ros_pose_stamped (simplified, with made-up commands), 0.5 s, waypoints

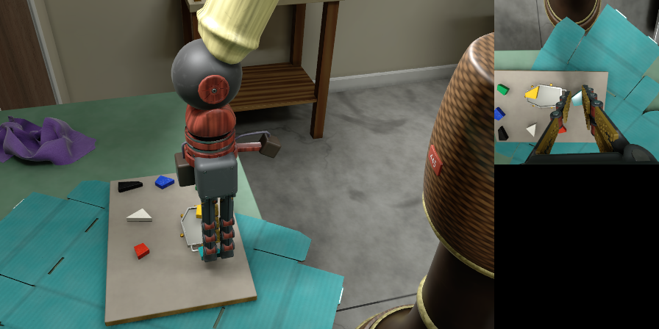R 581 186 63, 0 1 -100, -30 95 1, 24. Camera 516 671 584, 3 -79 -61, -100 -4 0
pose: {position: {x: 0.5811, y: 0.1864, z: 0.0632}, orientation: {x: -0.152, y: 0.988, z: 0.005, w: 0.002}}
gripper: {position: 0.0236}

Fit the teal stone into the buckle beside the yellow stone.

pose: {position: {x: 0.5918, y: 0.1552, z: 0.0639}, orientation: {x: 0.330, y: 0.944, z: 0.005, w: -0.001}}
gripper: {position: 0.0199}
